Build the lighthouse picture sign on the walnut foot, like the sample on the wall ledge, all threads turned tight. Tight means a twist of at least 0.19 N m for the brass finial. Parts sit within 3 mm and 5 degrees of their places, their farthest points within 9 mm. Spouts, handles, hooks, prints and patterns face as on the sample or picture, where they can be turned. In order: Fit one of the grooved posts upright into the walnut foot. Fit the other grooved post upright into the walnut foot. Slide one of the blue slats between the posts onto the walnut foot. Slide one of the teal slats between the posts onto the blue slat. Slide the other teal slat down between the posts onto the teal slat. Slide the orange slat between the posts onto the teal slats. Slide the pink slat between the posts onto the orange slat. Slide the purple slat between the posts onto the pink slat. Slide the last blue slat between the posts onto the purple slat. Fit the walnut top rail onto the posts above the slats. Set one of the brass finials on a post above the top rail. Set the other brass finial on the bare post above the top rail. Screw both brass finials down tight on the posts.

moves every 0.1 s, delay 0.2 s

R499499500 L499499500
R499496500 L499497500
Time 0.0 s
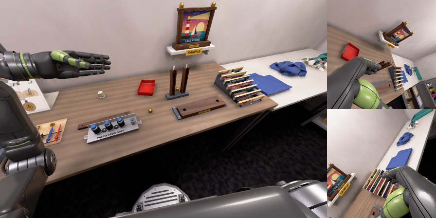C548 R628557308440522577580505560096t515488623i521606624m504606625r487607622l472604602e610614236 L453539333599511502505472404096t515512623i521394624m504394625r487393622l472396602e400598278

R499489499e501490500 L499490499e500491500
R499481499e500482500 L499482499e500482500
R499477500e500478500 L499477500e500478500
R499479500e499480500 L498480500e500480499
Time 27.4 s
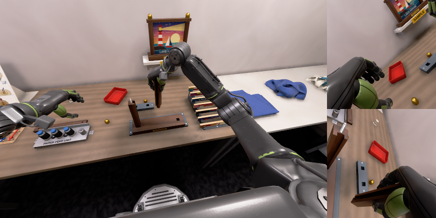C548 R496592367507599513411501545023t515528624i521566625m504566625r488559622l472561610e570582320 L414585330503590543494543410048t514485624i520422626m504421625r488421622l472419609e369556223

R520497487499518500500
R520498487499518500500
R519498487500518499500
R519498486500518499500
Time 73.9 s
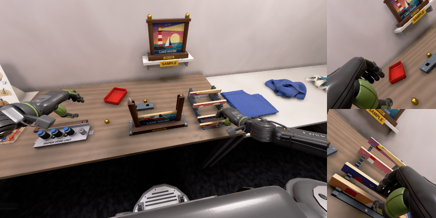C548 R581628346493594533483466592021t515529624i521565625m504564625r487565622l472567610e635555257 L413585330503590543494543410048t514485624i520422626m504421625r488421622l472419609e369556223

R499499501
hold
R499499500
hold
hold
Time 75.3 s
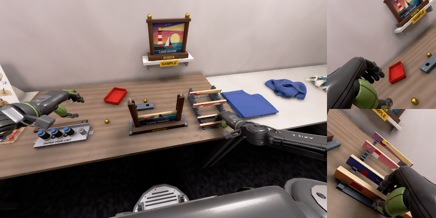C548 R581635346493594534483466592010t515532624i521557625m504557625r487557622l472557609e634558261 L413585330503590543494543410048t514485624i520422626m504421625r488421622l472419609e369556223

R500498500t501513497i500494498m500499499r500499500
R500493500t501515495i500493497m500497498r501498500
R500487500m500496499r501498499
R500481499i499492498r501497499
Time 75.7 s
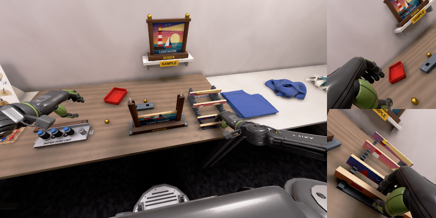C548 R581635346493594533483466592009t515533624i521557625m504557625r487557622l472554609e635558261 L413585330503590543494543410048t514485624i520422626m504421625r488421622l472419609e369556223

R499477499i499492497m500495498r500497499
R499480499i499491497r500498499e501497490
R500485500e502500492
R500491500
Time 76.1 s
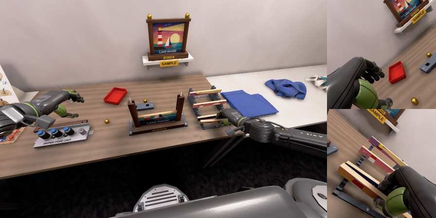C548 R581628346493594533483466592007t516535624i521557626m504557625r488556622l472554609e635555257 L413585330503590543494543410048t514485624i520422626m504421625r488421622l472419609e369556223

hold
hold
Rt500513496r500500501
hold
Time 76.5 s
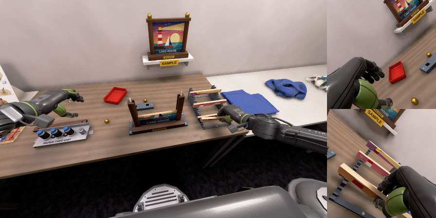C548 R581623346493594534483466592007t516534624i521557625m504556625r488555621l472554609e635555255 L413584330503590543494543410048t514485624i520422626m504421625r488421622l472419609e369556223

hold
Rr500498499
hold
hold
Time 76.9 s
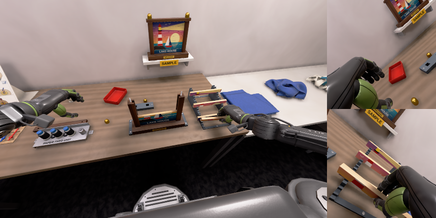C548 R581623346493594533483466592007t516534624i521557625m504556625r487556622l472554609e635555255 L413584330503590543494543410048t514485624i520422626m504421625r488421622l472419609e369556223

R496490502499499500500
R492480504497499499500
R486469506496499499500
R482462507495498499500
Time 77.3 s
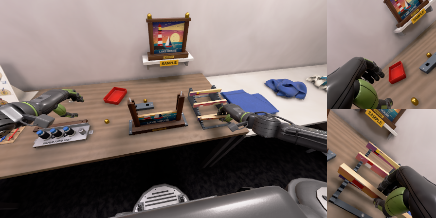C548 R580621346493594532482467593007t516534624i521557625m504556625r487555622l472554609e635554255 L413584330503590543494543410048t514485624i520422626m504421625r488421622l472419609e369556223

R479457507494497498500
R478455508493497498500
R478454508493497499500
R478454508493498499500e491500535
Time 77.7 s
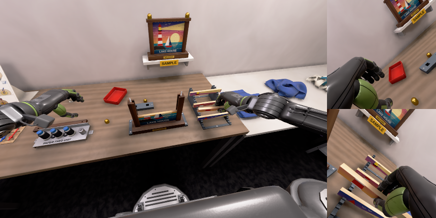C548 R572604349495597524479475595007t516534624i521557625m504556625r487555622l472554609e635555259 L413584330503590543494543410048t514485624i520422626m504421625r488421622l472419609e369556223

R477455507493498499500e488495539 Le500496500
R475456507493497498500e484494542
R470461505494498498500e480493544
R463467502495499499500e477489543
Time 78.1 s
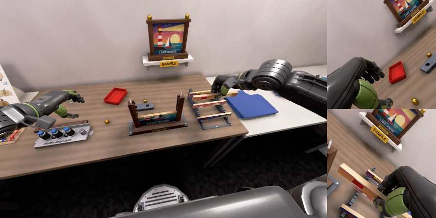C548 R562586352496599513474486596007t516534624i521557625m504556625r487555622l472554609e631556274 L413586330502590543494543410048t514485624i520422626m504421625r488421622l472419609e369556223

R457477498497499500500t499513496e474490541
R453486495498499500500e471491539
R451493493
R450497492
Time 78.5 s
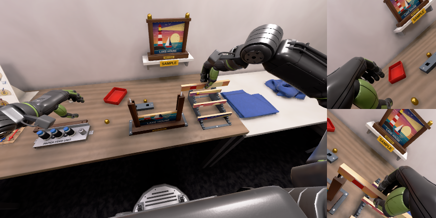C548 R545573352497600506472493596007t516534624i521557625m504556625r487555622l472554609e621552293 L414585330503590543494543410048t514485624i520422626m504421625r488421622l472419609e369556223

R450500491
R450499491
R451498492
R452498492e457489524
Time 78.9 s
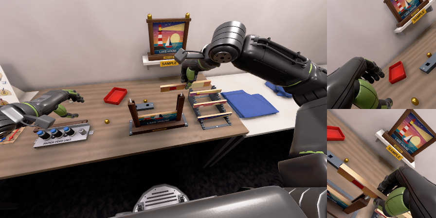C548 R523572349497600506472494596007t516534624i521557625m504556625r487555622l472554609e607549308 L414585330503590543494543410048t514485624i520422626m504421625r488421622l472419609e369556223

R453501492e457489520
R457504492
R470513494
R484521496
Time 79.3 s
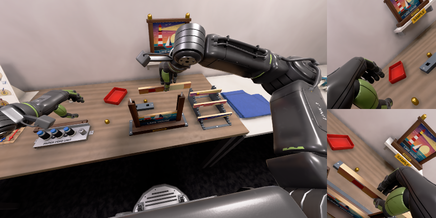C548 R502572346498600506472494596007t516534624i521557625m504556625r487555622l472554609e588544319 L414585330503590543494543410048t514485624i520422626m504421625r488421622l472419609e369556223

R495521498
R500515499
R502508499
R501502499
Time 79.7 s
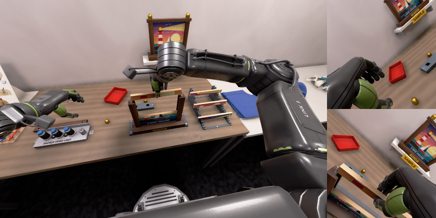C548 R495580345498600506472493596007t516534624i521557625m504556625r487555622l472554609e580547322 L414585330503590543494543410048t514485624i520422626m504421625r488421622l472419609e370556223

hold
R501499499
hold
hold
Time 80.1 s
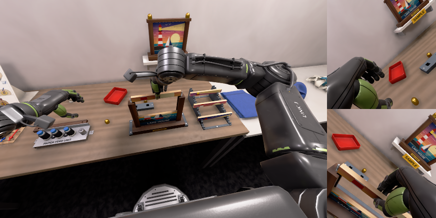C548 R495582345497600506472493596007t516534624i521557625m504556625r487555622l472554609e580549322 L414585330503590543494543410048t514485624i520422626m504421625r488421622l472419609e369556223

R502498499
R503498498
hold
hold
hold
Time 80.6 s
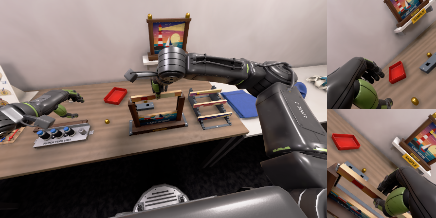C548 R495582345497600506472493596007t516534624i521557625m504556625r487555622l472554609e580549322 L414585330503590543494543410048t514485624i520422626m504421625r488421622l472419609e369556223

R501502500499500500500
R501504500
R501506500499500500500
R501507500t498513496i500491497m501497499r500500501
hold
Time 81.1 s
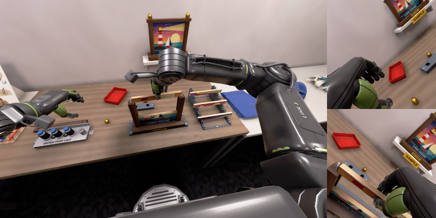C548 R495583345497600505472494596007t516534624i521557625m504556625r487555622l472554609e580550322 L414585330503590543494543410048t514485624i520422626m504421625r488421622l472419609e369556223

hold
Rr500497499
hold
hold
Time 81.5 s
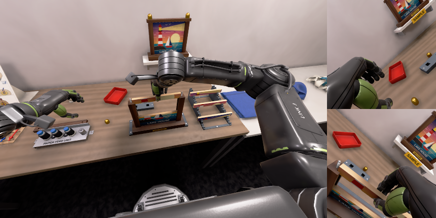C548 R495585345498600505472495596007t515534624i521557625m504556625r487556623l472554609e580551322 L414585330503590543494543410048t514485624i520422626m504421625r488421622l472419609e369556223

hold
R501510499
R501521499
R502532499
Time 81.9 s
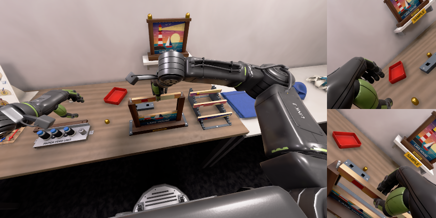C548 R495585345497600505472495596007t515534624i521557625m505556625r487555623l472554609e580551322 L414585330503590543494543410048t514485624i520422626m504421625r488421622l472419609e369556223

R502538499500500500500e502518499
R501536499500501500500
R501529499
R501522499
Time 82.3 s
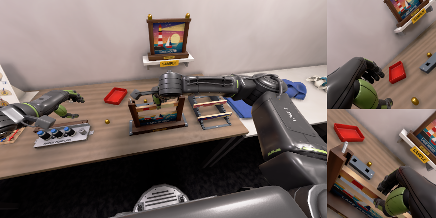C548 R495601345498600505472495596007t515534624i521557625m505556625r487555622l472554609e581559322 L414585330503590543494543410048t514485624i520422626m504421625r488421622l472419609e369556223

R501514499500500500500t499510497i499493498
R501507499t500503499i500498499m500499500r500499500
R501501499t500499500i500501500m500501500r500501500l500501500
R501489499t500497500i500503500m500503500r500503500l500504500
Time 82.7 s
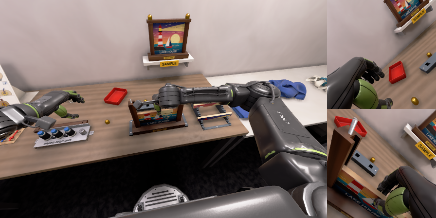C548 R495610345498600504473495596008t515534624i521557626m505556625r487555622l472554609e581564322 L414586330503590543494543410048t514485624i520422626m504421625r488421622l472419609e369556223

R501476499t500495500i500505500m500505500r500505500l500506500
R501463499t500495500i500507500m500507500r500509499l500508500e499479502
R502454500t500498500i500505500l500508500e499472501 Le500500501
R508449501501501500500l500507500
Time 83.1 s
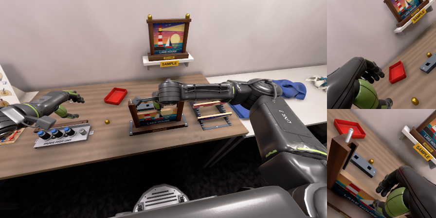C548 R495604345498600504473495596016t515530624i521561625m504560625r487559623l472559609e581562322 L414586330503590543494543410048t514485624i520422626m504421625r488421622l472419609e369556223

R515449503502501500500t500501500r501502500
R526456507503501501500
R537465511505501501500
R545478514506502501500
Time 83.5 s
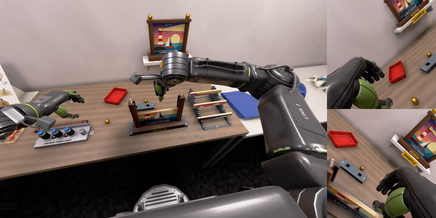C548 R499582346498600507473493596021t515529624i521565626m504564625r487565622l472567609e583551322 L414586330503590543494543410048t514485624i520422626m504421625r488421622l472419609e370556223

R549489516507502501500
R551496516507502502500e543507472
R551499516507502502500e543508468
R551501516507502501500e539508466
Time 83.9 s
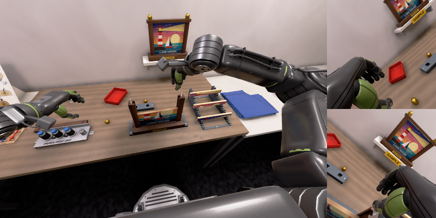C548 R519574354496599516476483596021t515529624i521565626m504564625r488565622l472567609e599549314 L414586330503590543494543410048t514485624i520422626m504421625r488421622l472419609e369556223

R551503516507502501500
R549509515507502501500
R548516515506502501500
R544524514504502501500
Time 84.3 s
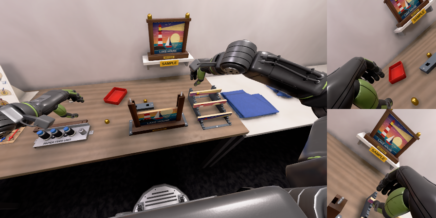C548 R541575362494596527480473594021t515529624i521565626m504564625r488565622l472567609e616552299 L414585330503590543494543410048t514485624i520422626m504421625r488421622l472419609e369556223

R541530514503501501500
R536535512
R532539510501501500500
R529542509501501500500
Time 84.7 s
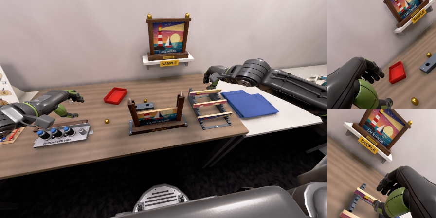C548 R559586369493594532482467593021t515529624i521565626m504564625r488565622l472567609e626557284 L413585330503590543494543410048t514485624i520422626m504421625r488421622l472419609e369556223

R527543509
R524540508
R520536506
R512528503
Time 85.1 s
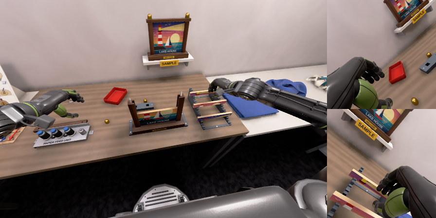C548 R572605373493594533483467593021t515529624i521565626m504564625r488565622l472567609e630560277 L413585330503590543494543410048t514485624i520422626m504421625r488421622l472419609e369556223

R504518500
R499508499
R499502499
hold
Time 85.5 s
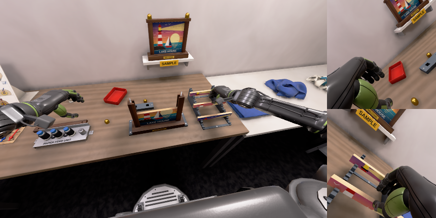C548 R576616375493594533483466593021t515529624i521565626m504564625r488565622l472567609e629563277 L413585330503590543494543410048t514485624i520422626m504421625r488421622l472419609e369556223

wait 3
R499498499
R498498499
hold
hold
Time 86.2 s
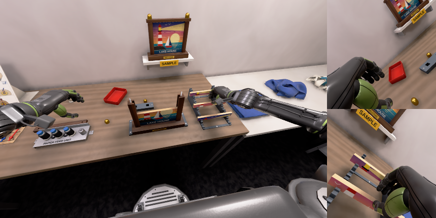C548 R576617375494594533483466593021t515529624i521565626m504564625r488565622l472567609e629563277 L413585330503590543494543410048t514485624i520422626m504421625r488421622l472419609e369556223

hold
R500507499
R500515499t500505500i500494500m500495500r500495500l500495500
R500517499e498502504
R500514499t500505500i500494500m500495500r500495500l500495500
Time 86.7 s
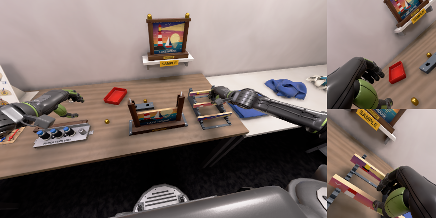C548 R575618375493594533483466593021t515529624i521565626m504564625r488565622l472567609e629564277 L413585330503590543494543410048t514485624i520422626m504421625r488421622l472419609e369556223

R500507500t500504500i500494500m500495500r500495500l500495500
Rt500499500i500494500m500495500r500495500l500495500
R500499499501500500500t500501500i500498500m500499500r500493500l500494500
Rt500507498i500497498m500500499r500499499l500495500
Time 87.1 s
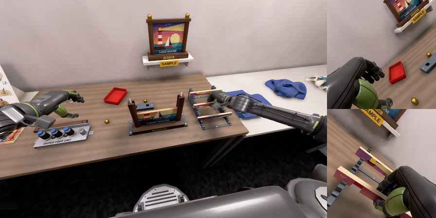C548 R575624375493594533483466593010t515533625i521558626m504559626r488560622l472561609e629565279 L413585330503590543494543410048t514485624i520422626m504421625r488421622l472419609e369556223

Rt501514496i500495498m500499499r500499499
R501498499t501518494i499493497m500497498r500498499
R500492499t501516494r500499499
R500486499t501515495i499492497m500496498r500498499l500499500
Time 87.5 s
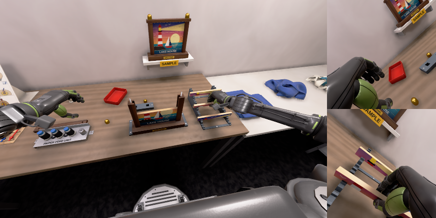C548 R575625375493594534483466592009t515533625i521556626m504558625r488557622l472555609e629565279 L413585330503590543494543410048t514485624i520422626m504421625r488421622l472419609e369556223

R500481499i500491497
R500477499
R500479499
R500484499
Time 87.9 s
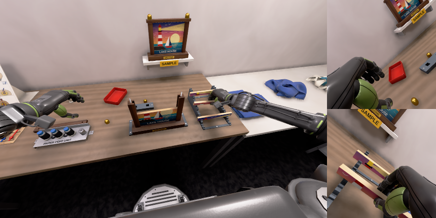C548 R575620375494594534483466592007t515535624i521557626m504557625r487557622l472554609e629564278 L413585330503590543494543410048t514485624i520422626m504421625r488421622l472419609e369556223

R500491499
hold
hold
hold
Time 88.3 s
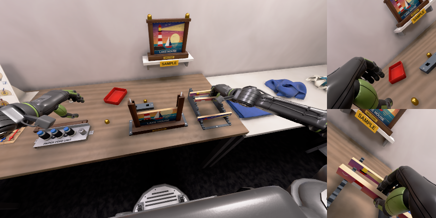C548 R575613375493594534483466592007t516535624i522557626m504557625r487557622l472554609e630562277 L413585330503590543494543410048t514485624i520422626m504421625r488421622l472419609e369556223

R496490497498499500500
R490480494496499500500
R484469492495499499500
R481462490494498498500
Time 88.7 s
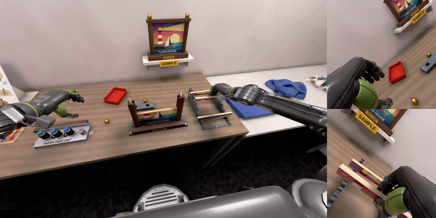C548 R574611374493595532482468593007t516535624i522557626m504557625r487557622l472554609e630562277 L413585330503590543494543410048t514485624i520422626m504421625r488421622l472419609e369556223

R479457489492498498500
R477455488491498498500
R476455488492498498500e489487521 Le500500501
R475456488492498498500e486484524
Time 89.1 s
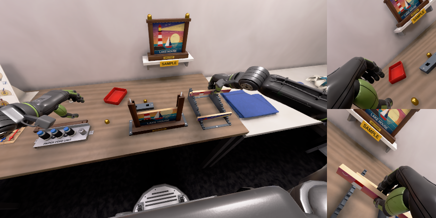C548 R566594370495598521479478595007t516535624i522557626m504557625r487557622l472554609e628559281 L413585330503590543494543410048t514485624i520422626m504421625r488421622l472419609e369556223

R471461487493498498500
R464467486494499499500
R459478484496499499500
R454486484498499499500
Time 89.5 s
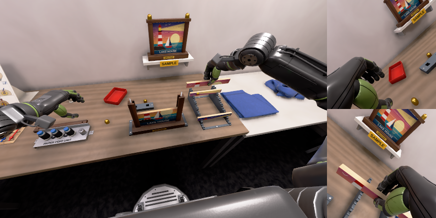C548 R554577364498599510475489596007t516535624i522557626m504557625r487557622l472554609e622553291 L414585330503590543494543410048t514485624i520422626m504421625r488421622l472419609e369556223

R453493484e474490527
R452497484e471488526
R452499484
R452498484
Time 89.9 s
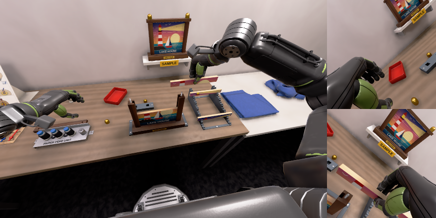C548 R534571357499600507475492596007t516535624i522557626m504557625r487557622l472554609e612548303 L414585330503590543494543410048t514485624i520422626m504421625r488421622l472419609e369556223

R452499484
R452499484
R454500484e458490519
R458503485t500514496i499490496l501499500e460491515
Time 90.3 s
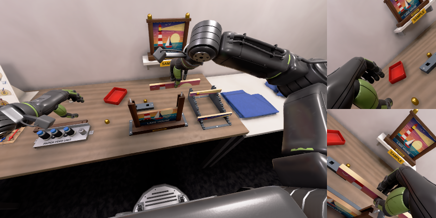C548 R512571350499600508475492596007t516535624i522557626m504557625r487557622l472554609e596544314 L414585330503590543494543410048t514485624i520422626m504421625r488421622l472419609e369556223

R470512489
R483521493
R494521497
R500516499
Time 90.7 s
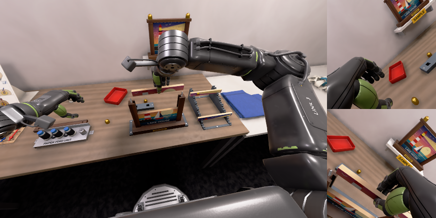C548 R496575345499600508475493596007t515535624i521557626m504557625r487557621l473553609e581542321 L414585330503590543494543410048t514485624i520422626m504421625r488421622l472419609e370556223

R502508499
R501502499m500497499l499500500
hold
hold
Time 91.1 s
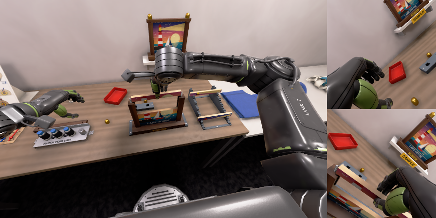C548 R495582345499600508475492596007t515534625i521557626m504557625r487557621l473553609e579546322 L414585330503590543494543410048t514485624i520422626m504421625r488421622l472419609e369556223

hold
hold
R503499499
R503499499
hold
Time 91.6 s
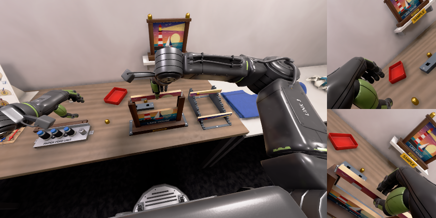C548 R495582345499600508475492596007t515534625i521557626m504557625r487557621l472553609e579546322 L414585330503590543494543410048t514485624i520422626m504421625r488421622l472419609e369556223

hold
R501501499498501499500
R500503500496502498500
R500506500
